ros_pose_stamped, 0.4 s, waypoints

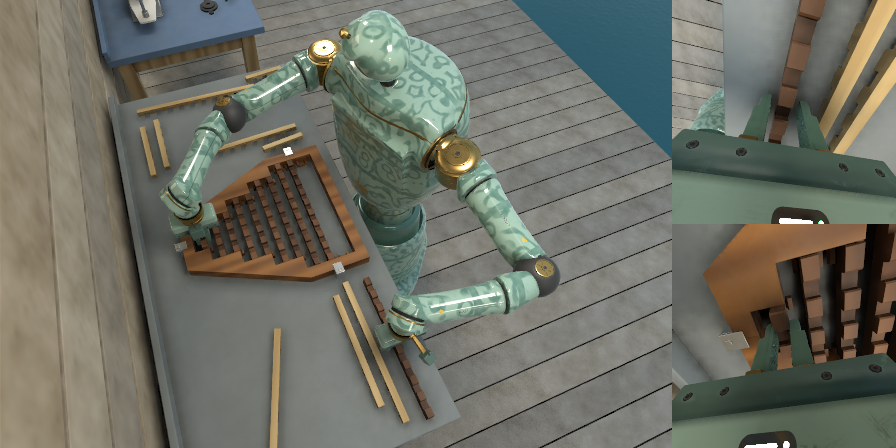R 637 -122 39, 0 -1 -100, -94 34 0, 15. L 440 420 17, 0 1 -100, 94 -34 0, 32. Base. Camera 758 544 1080, -35 -38 -86, -75 66 1
right_pose: {position: {x: 0.6370, y: -0.1218, z: 0.0390}, orientation: {x: 0.576, y: -0.817, z: 0.005, w: 0.005}}
right_gripper: {position: 0.0153}
left_pose: {position: {x: 0.4400, y: 0.4204, z: 0.0169}, orientation: {x: -0.819, y: -0.574, z: -0.001, w: 0.002}}
left_gripper: {position: 0.0316}
base: {forward: 0.0000, left: 0.0000, turn_left: 0.000}

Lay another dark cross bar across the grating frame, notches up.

right_pose: {position: {x: 0.6365, y: -0.1229, z: 0.0227}, orientation: {x: 0.576, y: -0.817, z: 0.002, w: 0.000}}
right_gripper: {position: 0.0004}
left_pose: {position: {x: 0.4398, y: 0.4207, z: 0.0173}, orientation: {x: -0.819, y: -0.574, z: -0.002, w: 0.002}}
